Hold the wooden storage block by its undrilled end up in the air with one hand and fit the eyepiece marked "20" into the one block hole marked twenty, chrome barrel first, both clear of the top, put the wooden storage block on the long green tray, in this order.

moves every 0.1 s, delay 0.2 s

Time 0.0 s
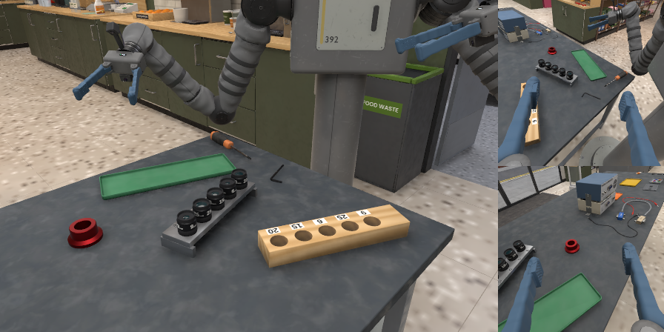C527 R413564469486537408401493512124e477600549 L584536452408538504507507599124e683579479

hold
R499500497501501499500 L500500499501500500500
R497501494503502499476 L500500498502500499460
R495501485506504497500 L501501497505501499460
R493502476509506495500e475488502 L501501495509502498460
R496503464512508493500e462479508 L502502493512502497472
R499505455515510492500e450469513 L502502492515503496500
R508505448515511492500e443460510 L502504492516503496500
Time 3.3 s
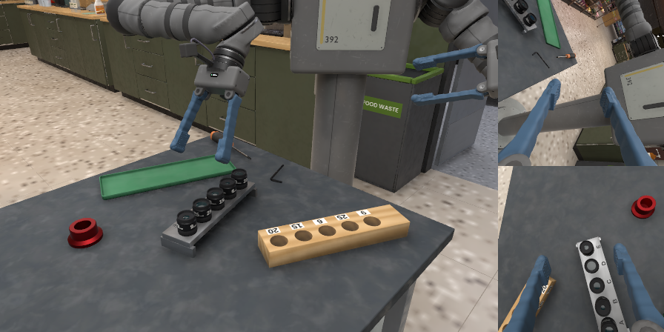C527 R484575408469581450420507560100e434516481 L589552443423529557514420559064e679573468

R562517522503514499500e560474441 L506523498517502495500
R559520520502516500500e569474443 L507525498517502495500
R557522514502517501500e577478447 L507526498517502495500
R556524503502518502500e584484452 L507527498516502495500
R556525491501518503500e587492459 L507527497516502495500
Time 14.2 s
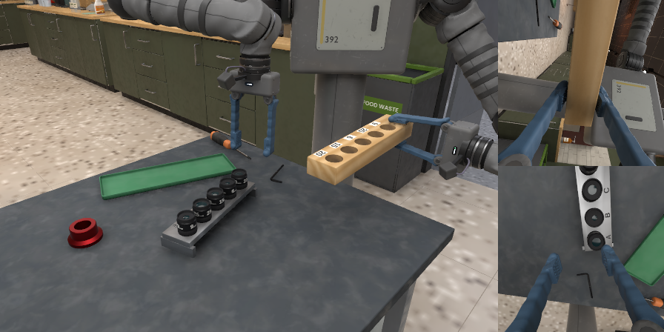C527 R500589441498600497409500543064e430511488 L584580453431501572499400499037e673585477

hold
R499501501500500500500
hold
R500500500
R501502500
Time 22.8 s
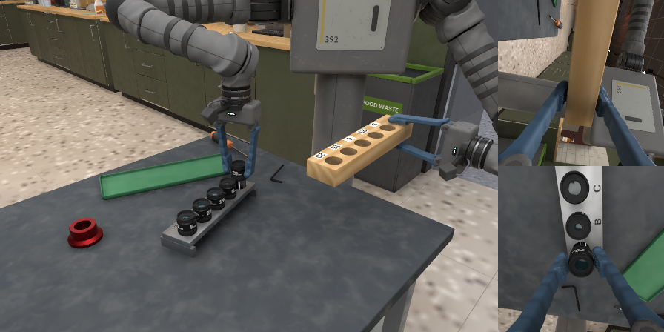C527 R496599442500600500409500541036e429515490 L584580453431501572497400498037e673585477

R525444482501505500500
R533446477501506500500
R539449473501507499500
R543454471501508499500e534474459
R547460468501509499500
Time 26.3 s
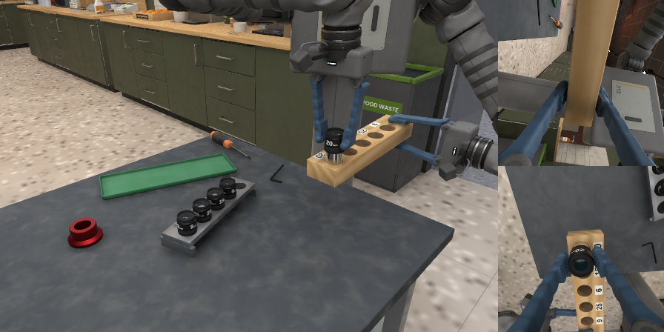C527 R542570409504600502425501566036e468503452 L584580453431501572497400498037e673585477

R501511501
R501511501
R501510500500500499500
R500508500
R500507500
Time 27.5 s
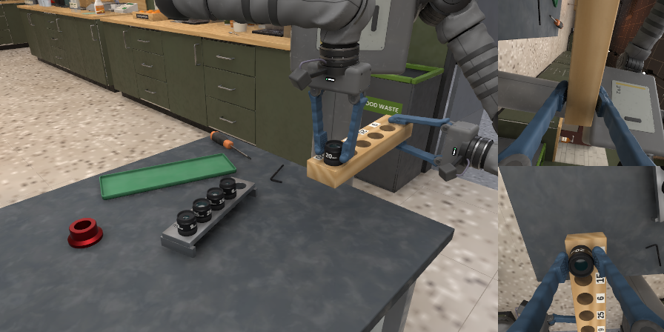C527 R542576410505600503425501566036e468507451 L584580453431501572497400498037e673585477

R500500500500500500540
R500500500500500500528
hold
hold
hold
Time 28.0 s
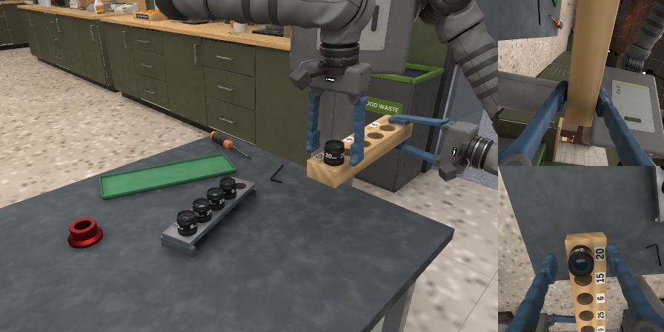C527 R542576410505600503425501566092e468507451 L584580453431501572497400498037e673585477

R502499503499500501500
R507497508498501503500
R515497517495503506500
R523497526492504509500
R528500533489505511500
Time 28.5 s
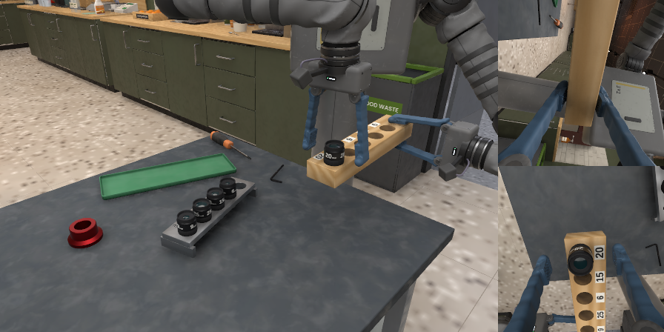C527 R543575411503600502425501567096e469506451 L584580453431501572497400498037e673585477

R530503536488505511500
R528508532490505510500
R522514525493504508500
R514518516496502505500
R507518508
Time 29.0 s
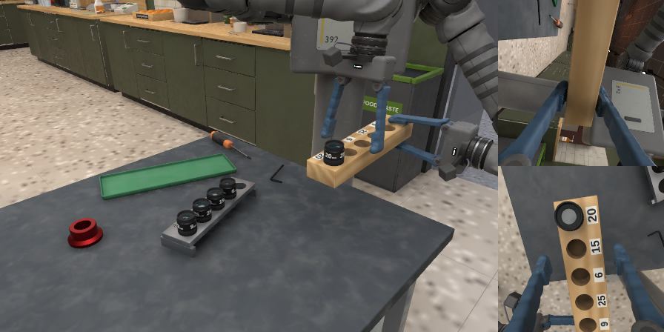C527 R555576424488598487430501572096e483502446 L584580453431501572497400498037e673585477

R502514503499500501500
hold
hold
hold
R500500500500500500460
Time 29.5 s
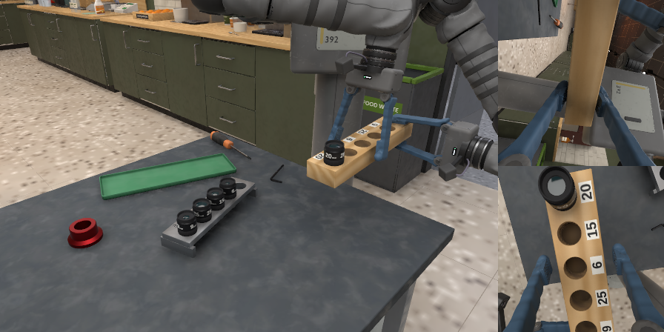C527 R557582427484597484431500573096e486504444 L584580453431501572497400498037e673585477

R500500500500500500460
R500500500500500500460
hold
R500500500500500500460
R500500500500500500490
R500500500500500500490
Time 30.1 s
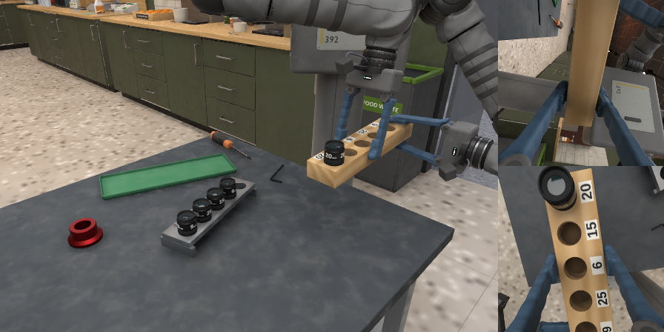C527 R557582427484597484431500573067e486504444 L584580453431501572497400498037e673585477

R500500500500500500490
hold
hold
hold
hold
hold
L500499500498500502527
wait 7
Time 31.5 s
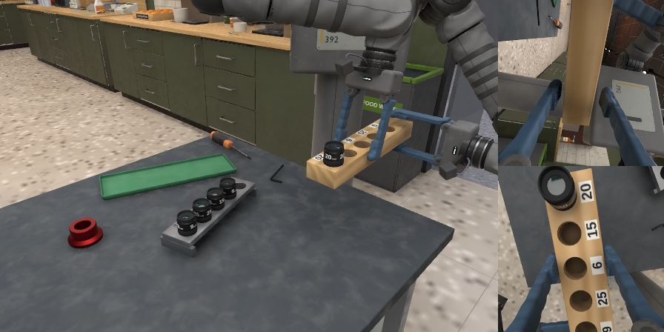C527 R557583427484597484431500573067e486504444 L584580453431501572498400499064e673585477

L503500497
L509500491
L519500481
L529500470
R496498499 L537500462
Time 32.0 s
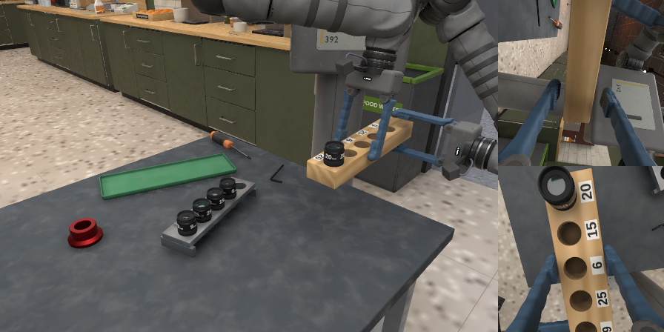C527 R557583427484597484431500572067e486504444 L587580451431501572499400500064e674583476

R490498496500501500500 L540500457
R477498491500502500500 L541500456
R463498485500503500500 L541500457
R450499481500504500500 L537500461
R442499479500505500500 L529499469
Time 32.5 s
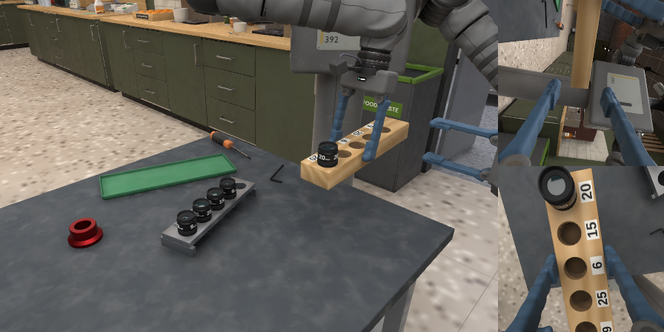C527 R551583425483597484432500574067e480504446 L603580433431500572499400499064e678570463

R439500480499505501500 L519499480
R437499482499505501500 L510500490
R435500486499505501500
R434501490500506501500
R434502496500506502500
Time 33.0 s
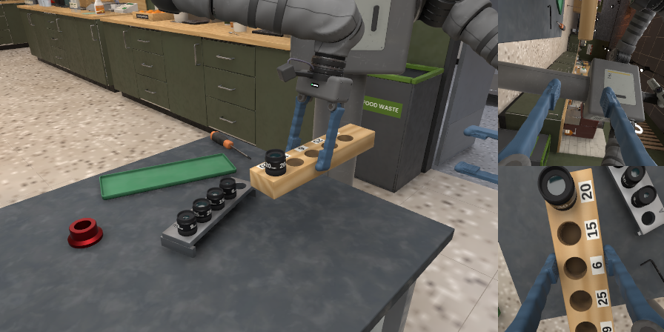C527 R525583416482597485438501578067e460504456 L612580424431501572499400500064e678561456

R434504502500506502500
R436504508499506501500
R436506514499506501500
R438507521499505501500
R440509527500505502500e464504548
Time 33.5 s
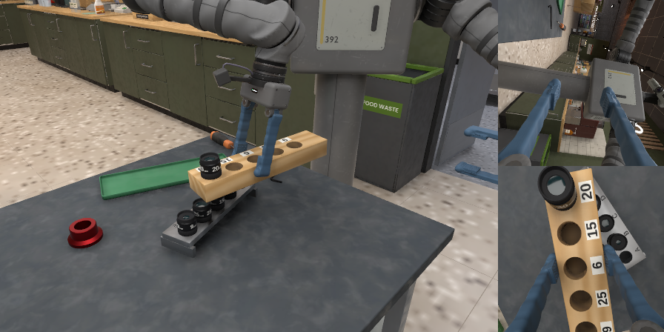C527 R497585417480597486445501583067e442505472 L611580424431501572499400500064e678561456

R444511533500505501500e467505551
R447512536500505501500
R449513540500505501500
R451513543500505501500
R454515545500505501500
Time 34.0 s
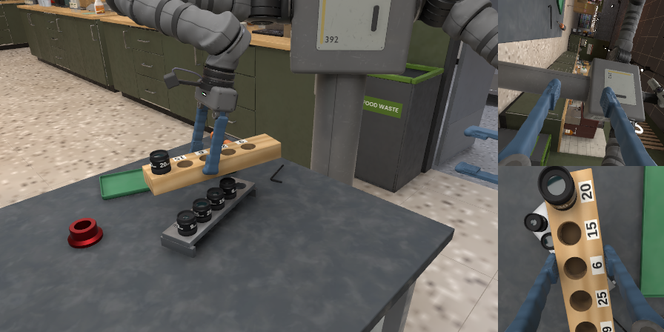C527 R472591431477596486450501587067e427509495 L611580424431501572499400500064e678561456

R456516547500505501500
R457518548501505501500
R458518549501504501500
R461519548500504501500
R463519546500504501500
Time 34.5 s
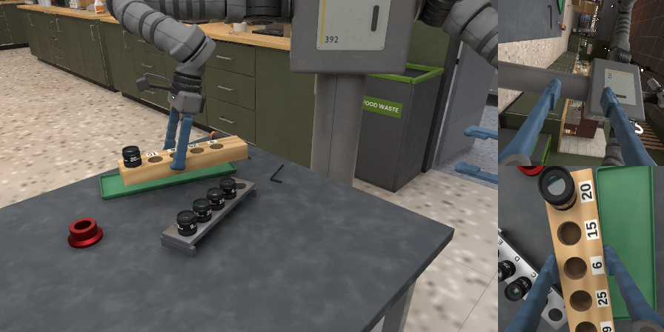C527 R453598451475596488456500590067e420516523 L611580424431501572499400500064e678561456

R469516540500504500500
R477512531
R486507519
R493502510500501501500
hold
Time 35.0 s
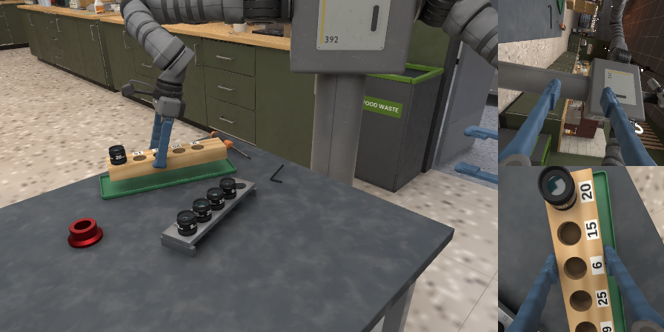C527 R440605467474596488460500592067e420521546 L611580424431501572499400500064e678561456

hold
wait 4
R501498499
R501497499
hold
hold
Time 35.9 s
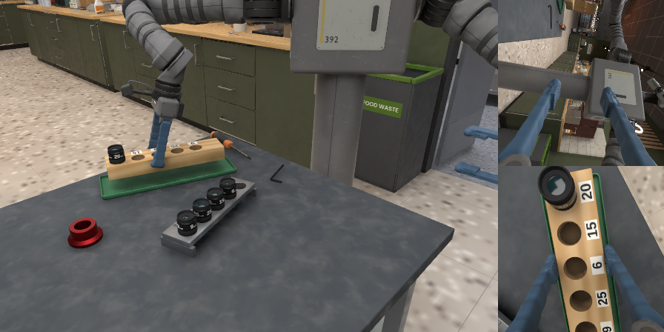C527 R440605468473596489461500592067e420521547 L611580424431501572499400500064e678561456

hold
R500505501
R500511501
R500518501
R501520500
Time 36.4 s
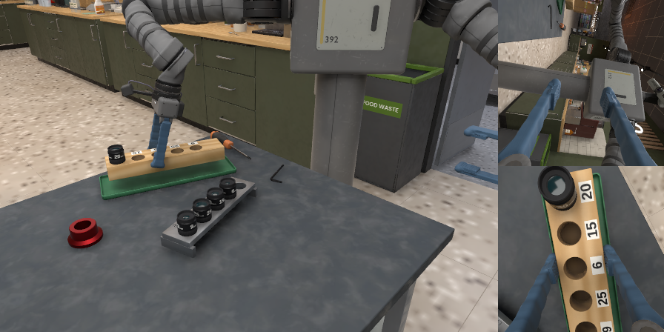C527 R440607468473596489461500592067e420521546 L611580424431501572499400500064e678561456

R501518500
R500512500
R500505500
hold
hold
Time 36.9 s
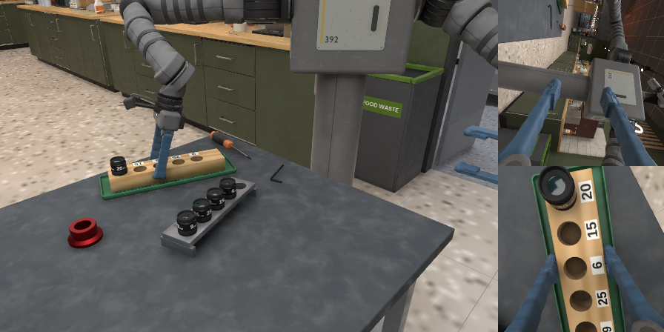C527 R440614467473596489461500592067e420521543 L611580424431501572499400500064e678561456

hold
hold
hold
R500501501
hold
hold
R500501501500500500516
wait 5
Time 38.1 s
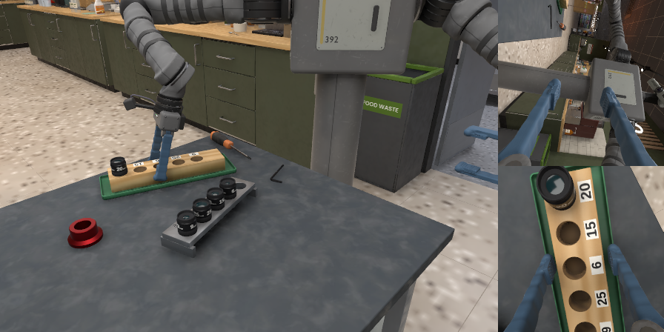C527 R440614468473596489461500592083e420521543 L611580424431501572499400500064e678561456

R500499499
R500494500
R500488500
R500477500
R499467499
R497458498
R495455498
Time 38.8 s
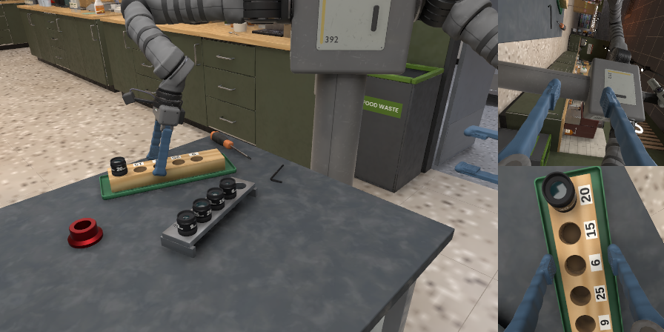C527 R440607468473596489461500592083e420520546 L611580424431501572499400500064e678561456

R495460497
R496470498
R498482499
hold
hold
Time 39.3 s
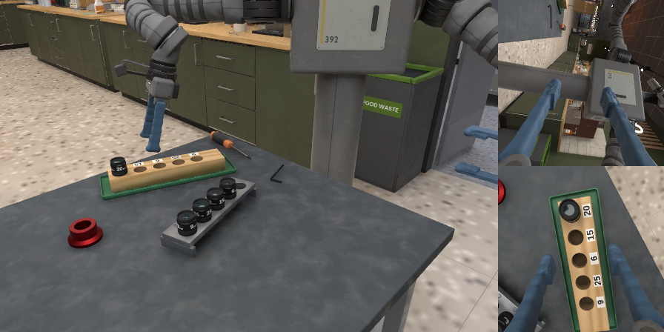C527 R438592467474596488461500592083e421520550 L611580424431501572499400500064e678561456

hold
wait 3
R499501499
hold
hold
hold
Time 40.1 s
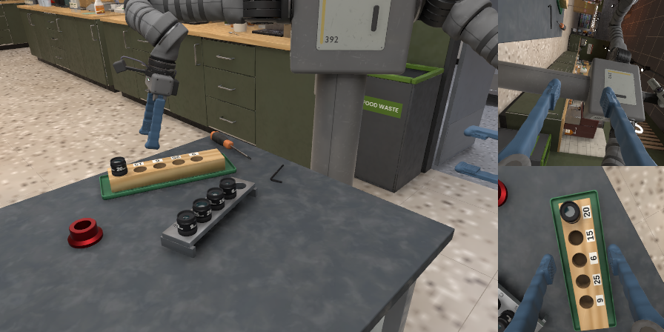C527 R438592467473596489461500592083e421520550 L611580424431501572499400500064e678561456

hold
hold
hold
hold
hold
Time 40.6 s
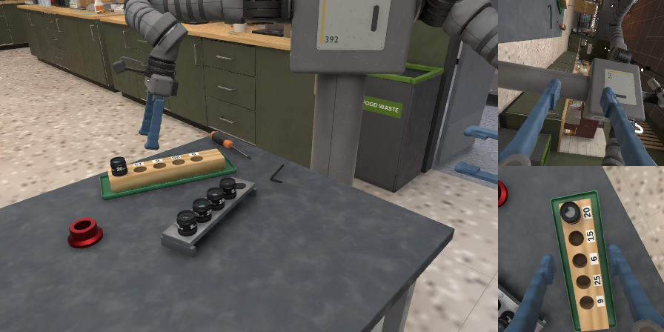C527 R438592467473596489461500592083e421520550 L611580424431501572499400500064e678561456

hold
hold
hold
hold
hold
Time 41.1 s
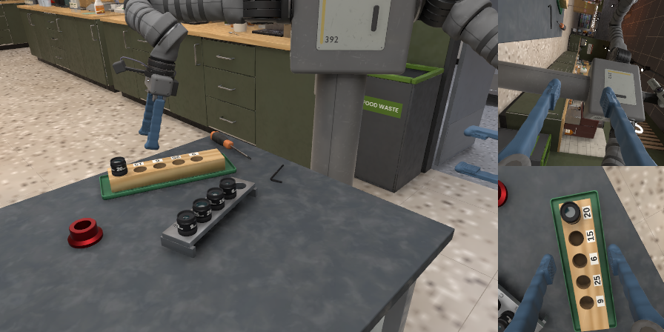C527 R438592467473596489461500592083e421520550 L611580424431501572499400500064e678561456

done
